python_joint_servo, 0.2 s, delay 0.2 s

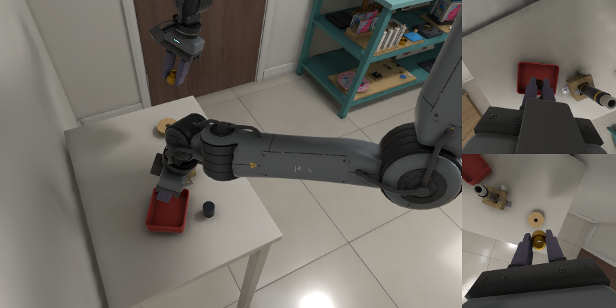R joints 61 40 -103 107 -50 -42 -89, 400 -147 189, 28 7 -96, 77 -61 18, 29. L joints -2 16 -26 89 -19 -61 33, 428 148 92, 30 -8 -95, -25 -97 0, 13. Torso joints 673. Base. Camera 365 566 726, -12 -63 -77, -99 12 6
right.servo_j([1.061, 0.702, -1.797, 1.874, -0.864, -0.734, -1.551])
right.gripper.move(0.029)
left.servo_j([-0.026, 0.274, -0.451, 1.546, -0.333, -1.068, 0.577])
left.gripper.move(0.013)
torso.move(0.673)
base.move(0.000, 0.000, 0.000)

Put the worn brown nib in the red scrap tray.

right.gripper.move(0.000)
left.servo_j([-0.019, 0.275, -0.465, 1.524, -0.317, -1.051, 0.572])
left.gripper.move(0.010)
